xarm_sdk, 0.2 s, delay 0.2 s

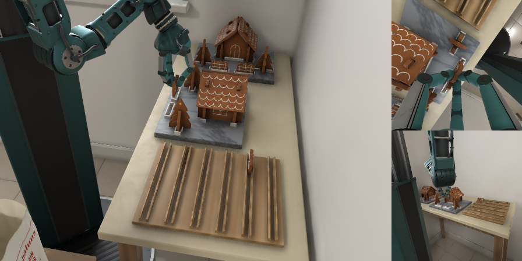R 58 344 130, 12 -3 -99, -66 -75 -6, 4, tips 0 -15 152, 7 4 150, -7 4 150. Base. Camera 823 -107 658, -64 45 -62, 54 84 5
arm.set_servo_cartesian([57.9, 343.9, 130.4, -176.7, -6.3, -42.1])
arm.set_gripper_position(22)
arm.move_thumb(0.0, -14.8, 152.1)
arm.move_index(6.8, 3.9, 149.9)
arm.move_middle(-6.9, 4.0, 149.7)
base.move(0.0, 0.0, 0.0)

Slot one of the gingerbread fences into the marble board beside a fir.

arm.set_servo_cartesian([41.1, 335.9, 74.6, -177.0, -6.1, -42.1])
arm.set_gripper_position(0)
arm.move_thumb(0.0, 2.4, 142.7)
arm.move_index(-8.6, -5.0, 138.7)
arm.move_middle(8.5, -4.9, 138.5)
base.move(-0.2, 0.0, 0.0)
